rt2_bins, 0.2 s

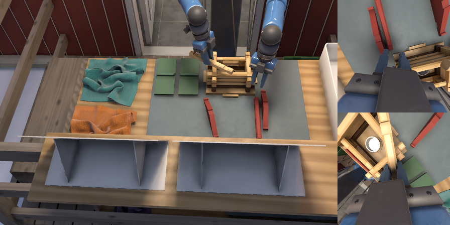R 415 -91 178, 14 22 -97, 86 -51 1, 19. L 510 114 148, 23 -11 -97, -42 -91 1, 29. Base. Camera 1501 -99 1366, -56 -10 -82, -7 99 -7

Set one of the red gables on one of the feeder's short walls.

0 101 157 127 128 128 173 255 147 144 111 128 128 170 176 128 128 128
